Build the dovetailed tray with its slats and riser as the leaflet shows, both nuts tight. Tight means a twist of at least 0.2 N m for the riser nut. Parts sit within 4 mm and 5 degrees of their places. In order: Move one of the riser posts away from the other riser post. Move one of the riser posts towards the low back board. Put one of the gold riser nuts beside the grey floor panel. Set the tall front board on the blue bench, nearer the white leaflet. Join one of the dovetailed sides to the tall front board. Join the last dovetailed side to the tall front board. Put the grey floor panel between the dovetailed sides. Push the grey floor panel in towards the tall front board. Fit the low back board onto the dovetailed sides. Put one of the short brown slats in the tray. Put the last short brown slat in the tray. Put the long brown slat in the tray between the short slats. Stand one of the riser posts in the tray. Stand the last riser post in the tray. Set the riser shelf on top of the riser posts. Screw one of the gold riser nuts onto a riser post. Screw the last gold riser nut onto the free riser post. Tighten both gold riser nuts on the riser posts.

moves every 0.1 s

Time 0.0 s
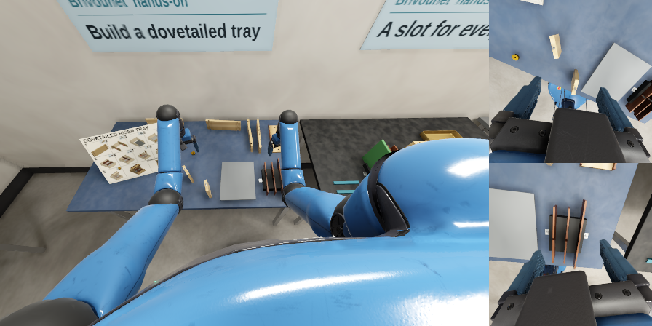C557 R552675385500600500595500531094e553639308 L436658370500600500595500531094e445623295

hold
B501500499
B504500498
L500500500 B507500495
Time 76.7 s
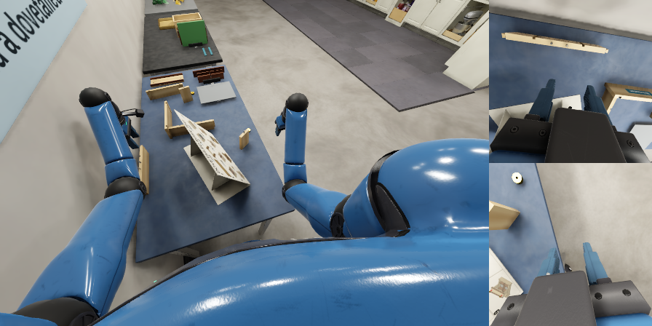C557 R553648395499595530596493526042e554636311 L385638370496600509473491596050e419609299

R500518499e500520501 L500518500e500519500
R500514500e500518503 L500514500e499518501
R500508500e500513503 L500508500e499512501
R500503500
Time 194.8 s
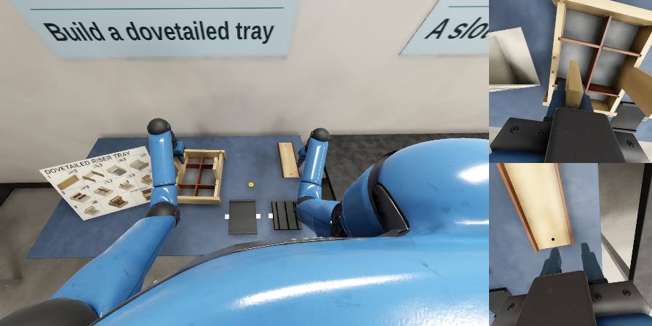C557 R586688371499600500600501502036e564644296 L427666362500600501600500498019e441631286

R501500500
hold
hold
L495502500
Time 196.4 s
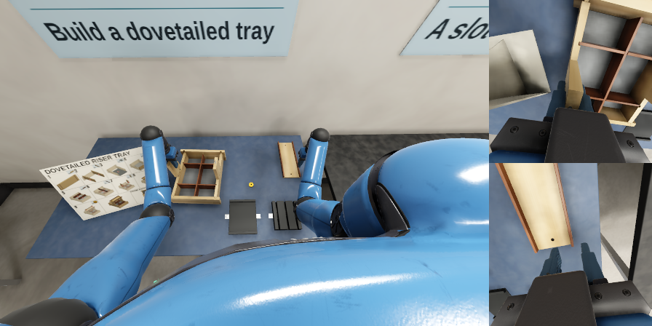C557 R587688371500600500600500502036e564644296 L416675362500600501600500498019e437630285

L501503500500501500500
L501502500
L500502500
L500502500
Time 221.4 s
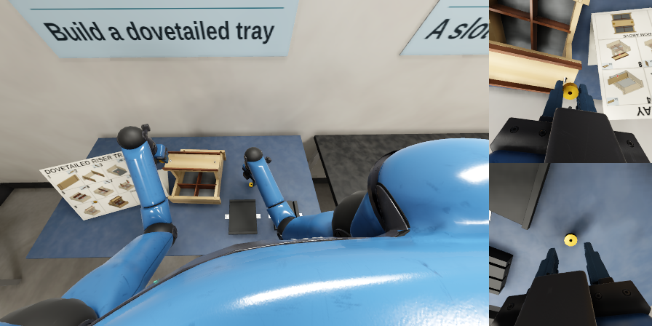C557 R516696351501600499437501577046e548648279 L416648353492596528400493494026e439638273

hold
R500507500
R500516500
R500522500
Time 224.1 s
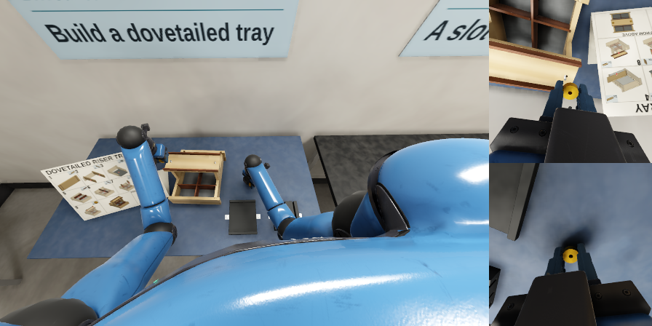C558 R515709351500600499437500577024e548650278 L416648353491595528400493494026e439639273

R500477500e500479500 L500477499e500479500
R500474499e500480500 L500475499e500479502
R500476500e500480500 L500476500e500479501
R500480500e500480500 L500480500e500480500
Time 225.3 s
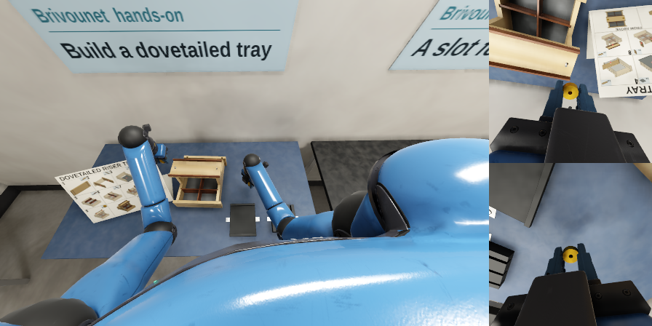C557 R513706352500600500432500573024e547649279 L416651354493596525400494494026e439638274

R474466506500478500500 L500521511491501497500
R467458508500472500500 L500526514488501497500
R463453508500469500500 L500529515487501497500
R462451508500467500500 L500527514488501497500
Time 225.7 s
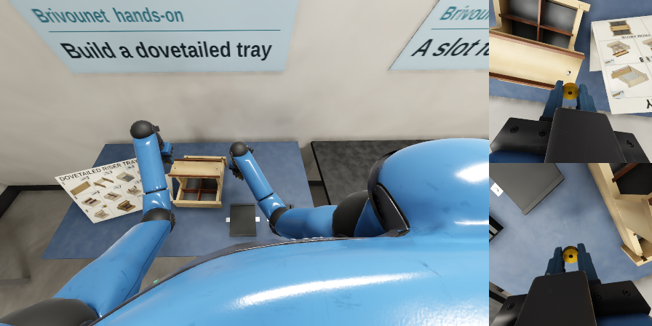C558 R498687355500600500407500537024e541646287 L416663360498600507400498496026e437633282

R461451509502467501500 L501520510491501497500
R460453509504466503500 L501512506495500498500
R457464509503462502500 L501505503498500499500
R455478509501461499500
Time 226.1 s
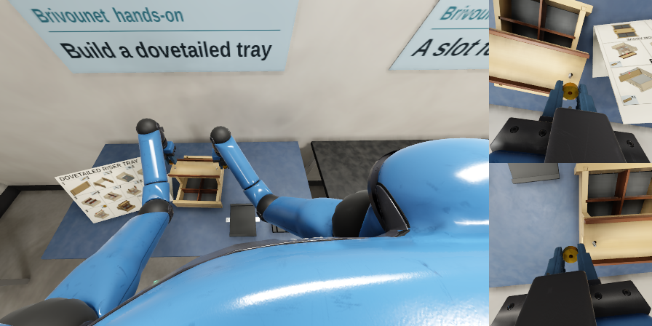C557 R479670359498600504402498481024e529640297 L416668362500600499400500497026e436628288

R463489507499468498500 L500500499
R475495505498478498500
R488498503498489499500
hold
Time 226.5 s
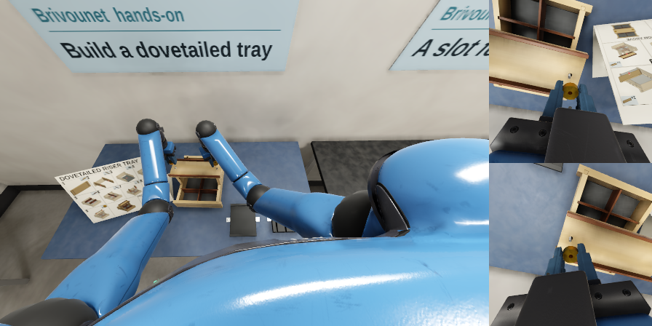C558 R470668361500600500411500455024e521634303 L416668362501600500400500497026e437628287

R501499499
hold
hold
hold
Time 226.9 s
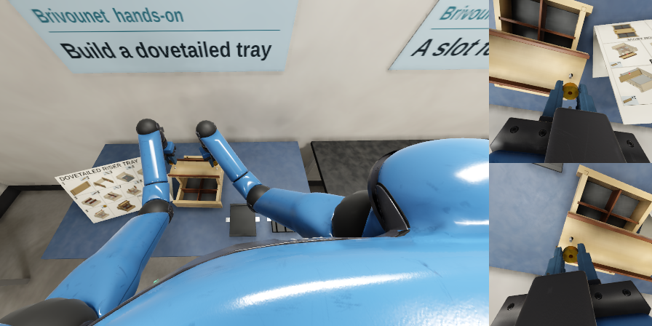C557 R470668361499600501411500455024e520634303 L416668362500600500400500497026e436628288

R499500500
R499500500500499500500
R500500500
hold
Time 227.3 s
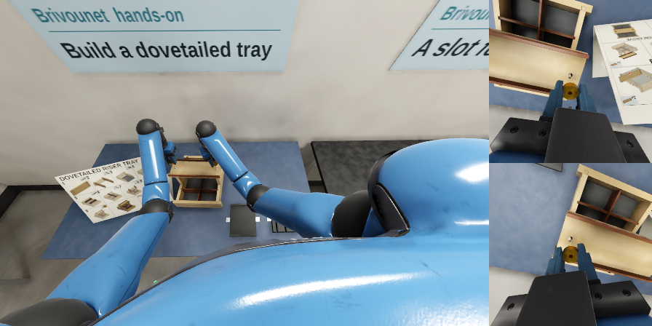C558 R470668361500600501411500454024e520634303 L416668362500600500400500497026e436628288

hold
R500507498 L500507498
R500515497500500499500 L500515496
R500516498 L500516497500499500500
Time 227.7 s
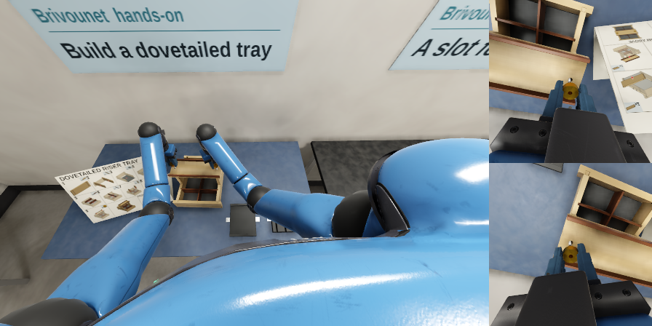C557 R470672360501600500411501454024e521635302 L416672361500600499400500497026e436629286

R500512499500500500500 L500512499
R501507499 L500507499
R501502499
hold
hold
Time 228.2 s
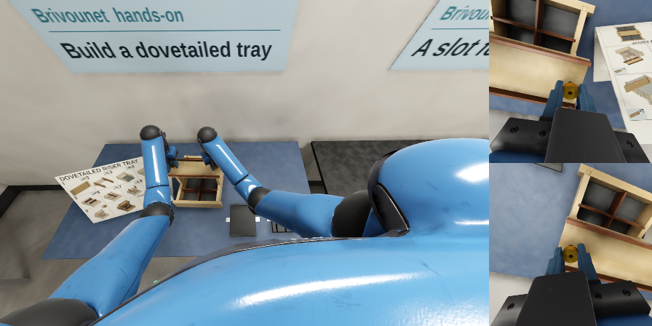C557 R470675360500600500411500454024e521635302 L416675361500600500400500496026e437630285

R500501500 L500501500
L500502500500501500500
R500502500 L500502500
R500502500 L500502500
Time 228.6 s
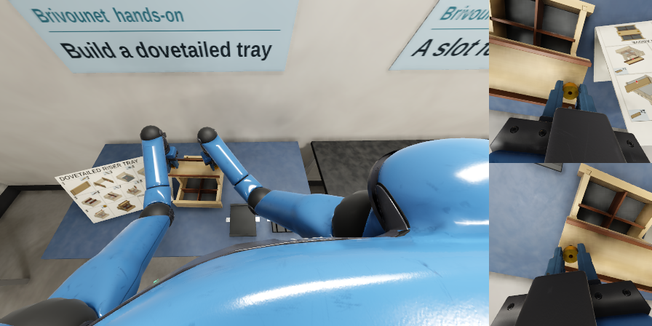C557 R470676360500600500411500454024e522635302 L416676361500600500400500497026e437630285

R500502500 L500503500
R500502499
R500502499 L500503500
hold
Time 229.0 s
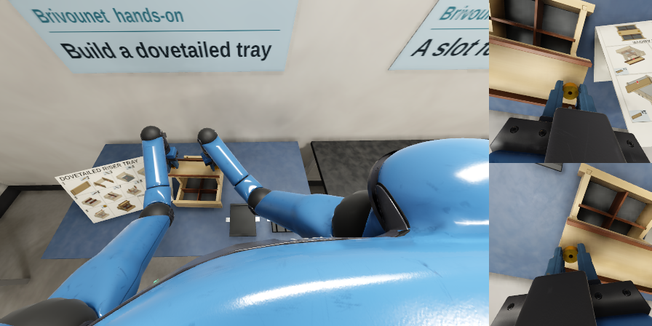C557 R470677360500600501411500454024e521636302 L416676362500600500400500497026e436630286

hold
L500502498
L500501497
L501501498
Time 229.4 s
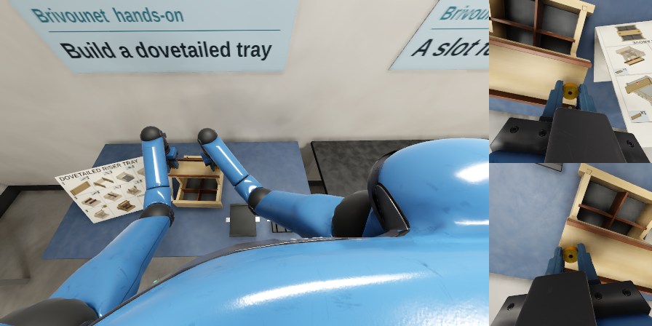C558 R470677360500600500411500454024e522636301 L416676361500600500400500497026e437631285

L502501500
L502501501
L501501502
L499501502
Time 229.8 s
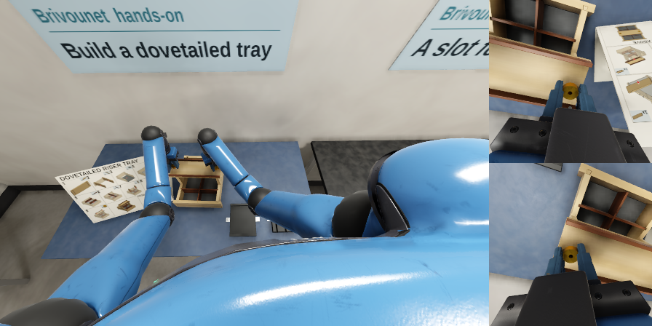C557 R470677360500600501411500454024e522636302 L416676362500600500400500497026e437630286

L498501502
L498500500
L498499499
L498499497
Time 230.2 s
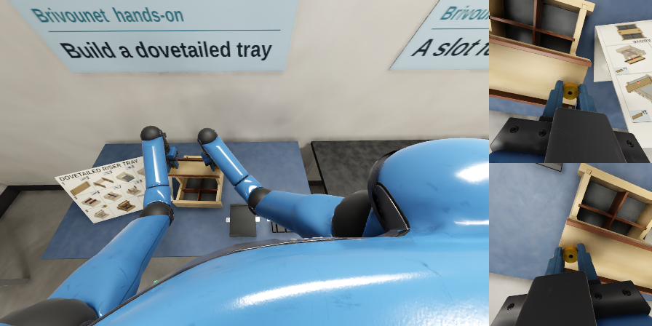C558 R470677360500600500411500454024e522635301 L415676361500600500400500497026e436630286

L499499497
L501501498
L502502500
L502502500
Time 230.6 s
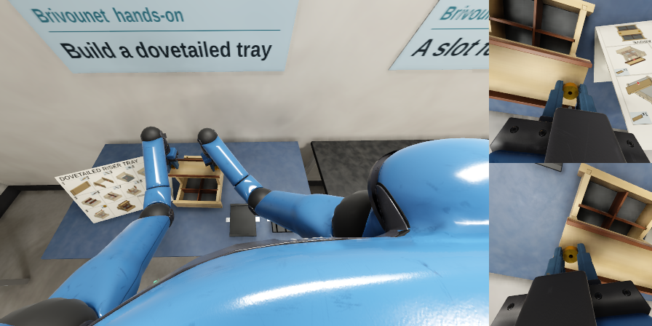C557 R470677360500600500411500454024e522636301 L416677361500600500400500497026e437630285

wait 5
L500499499
hold
hold
R500501500
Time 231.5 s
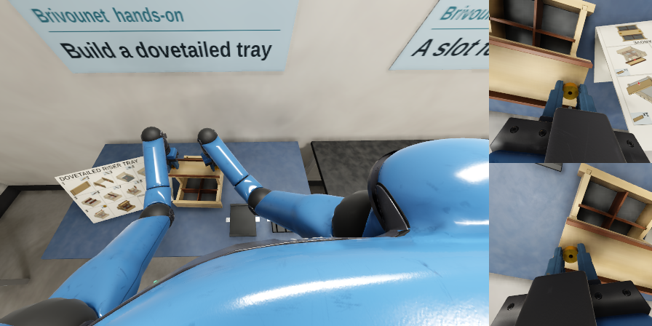C557 R470677360500600500411500454024e522636301 L416677361500600500400500497026e437630285

hold
R500502500 L500501499
R500502500500504500500 L500502499500504500500
R500501499500525500500 L500501500500524500500
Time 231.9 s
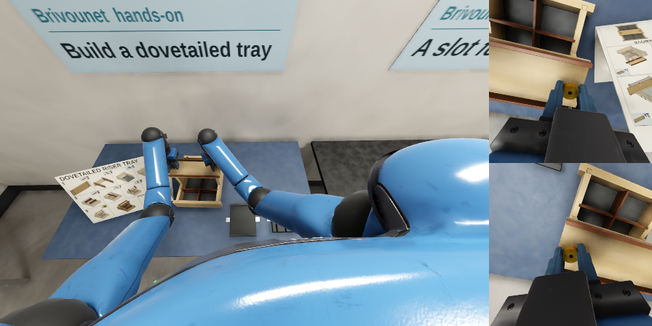C557 R470678360500600500410501456024e521635301 L416678361500600500400500500026e437630285

R500501499500547500500 L500500500500546501500
R500501499500555500500 L500500500500556501500
R500501499500557500500 L500500499500558500500
R500501499500558500500 L500500499499558500500
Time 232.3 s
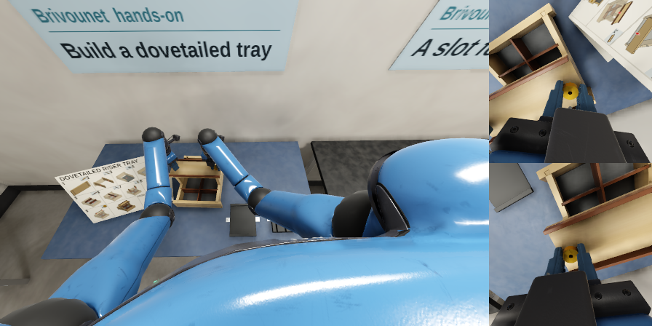C557 R470678360500600500406500533024e521635301 L416678361499600500429500571026e437631285

R500501499500558500500 L500500499499558500500
R500501499500559500500 L500500499499558500500
R500501499500558500500 L500500499499557500500
R500501499500558500500 L500500499499558500500
